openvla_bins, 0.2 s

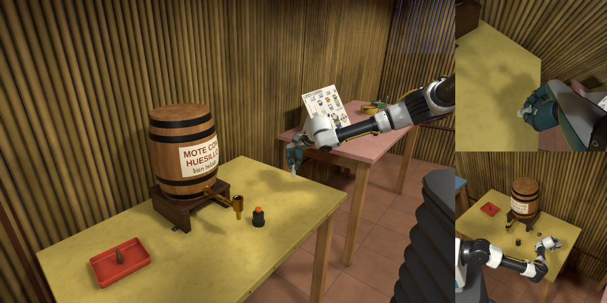R 277 60 1112, 5 91 41, -52 -32 79, 3, tips 15 32 124, 24 52 125, 6 47 124, -10 41 57, -22 42 51. Base. Camera 621, -5 -92 -40

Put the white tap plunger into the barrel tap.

104 128 97 127 119 125 0 128 128 128 128 127 128 128 128 128 128 129 127 128 128 128 128 128 128
